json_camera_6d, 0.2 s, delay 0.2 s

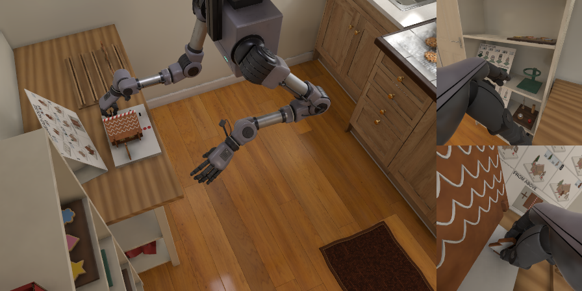R -528 -147 1811, 2 59 81, -91 35 -23, 2, tips 15 38 124, 21 55 125, 5 55 125, -12 43 56, -28 40 51. L -70 77 1401, -69 41 60, 29 -60 74, 96, tips 15 12 123, 26 -105 124, 5 -106 125, -16 -106 122, -40 -102 103. Base. Camera 1425, -1 -58 -81
{"right": {"position": [-0.528, -0.147, 1.811], "rotation": [0.417, 0.732, -0.539, -0.909, 0.347, -0.233], "gripper": 0.002, "thumb": [0.015, 0.038, 0.124], "index": [0.021, 0.055, 0.125], "middle": [0.005, 0.055, 0.125], "ring": [-0.012, 0.043, 0.056], "little": [-0.028, 0.040, 0.051]}, "left": {"position": [-0.070, 0.077, 1.401], "rotation": [-0.666, -0.687, -0.292, 0.294, -0.601, 0.743], "gripper": 0.096, "thumb": [0.015, 0.012, 0.123], "index": [0.026, -0.105, 0.124], "middle": [0.005, -0.106, 0.125], "ring": [-0.016, -0.106, 0.122], "little": [-0.040, -0.102, 0.103]}, "base": [0.000, 0.000, 0.000]}

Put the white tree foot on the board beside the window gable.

{"right": {"position": [-0.527, -0.147, 1.811], "rotation": [0.417, 0.731, -0.539, -0.909, 0.347, -0.233], "gripper": 0.006, "thumb": [0.015, 0.036, 0.125], "index": [0.021, 0.057, 0.125], "middle": [0.005, 0.057, 0.126], "ring": [-0.012, 0.042, 0.056], "little": [-0.028, 0.040, 0.051]}, "left": {"position": [-0.070, 0.077, 1.401], "rotation": [-0.666, -0.687, -0.292, 0.294, -0.601, 0.743], "gripper": 0.096, "thumb": [0.015, 0.012, 0.123], "index": [0.026, -0.105, 0.124], "middle": [0.005, -0.106, 0.125], "ring": [-0.016, -0.106, 0.122], "little": [-0.040, -0.102, 0.103]}, "base": [0.000, 0.000, 0.000]}
